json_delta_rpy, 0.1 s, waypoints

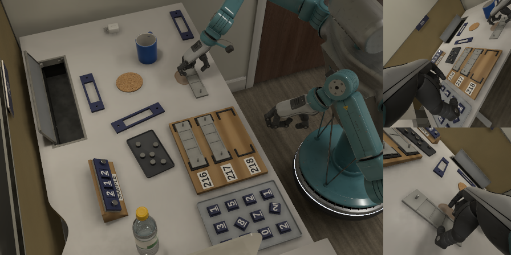R 646 -289 31, 0 0 -100, 100 1 0, 36, tips 15 12 111, 15 82 113, 6 44 74. L 543 183 228, 0 0 -100, -93 36 0, 36, tips 15 -12 112, 15 -82 113, 6 -44 74. Base. Camera 1051 833 1228, -21 -58 -79, -94 33 0

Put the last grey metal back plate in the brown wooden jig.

{"right": {"position": {"x": 0.3, "y": 0.7, "z": -5.9}, "rotation": {"roll": 0.0, "pitch": 0.1, "yaw": -0.1}, "grip": 0.38, "thumb": {"thumb_x": 0.0, "thumb_y": -0.5, "thumb_z": 0.1}, "index": {"index_x": 0.8, "index_y": 0.4, "index_z": 0.2}, "middle": {"middle_x": 0.0, "middle_y": 0.0, "middle_z": 0.1}}, "left": {"position": {"x": 0.3, "y": 0.6, "z": -0.5}, "rotation": {"roll": 0.3, "pitch": -0.1, "yaw": 0.1}, "thumb": {"thumb_x": 0.0, "thumb_y": -0.3, "thumb_z": 0.3}, "index": {"index_x": 0.0, "index_y": 0.0, "index_z": 0.1}, "middle": {"middle_x": 0.0, "middle_y": 0.1, "middle_z": -0.9}}, "base": {"forward": 0.0, "left": 0.1, "turn_left": 0.0}}
